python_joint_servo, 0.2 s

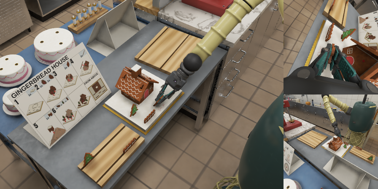R joints 125 27 39 124 66 2 7, 629 61 72, 17 70 -70, 92 14 37, 7. Torso joints 603. Camera 65 692 1082, 48 -44 -76, -68 -73 -1
arm.servo_j([2.174, 0.473, 0.672, 2.157, 1.144, 0.029, 0.118])
arm.gripper.move(0.007)
torso.move(0.603)

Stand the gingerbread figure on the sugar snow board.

arm.servo_j([2.297, 0.296, 0.502, 2.121, 1.201, -0.184, 0.226])
arm.gripper.move(0.008)
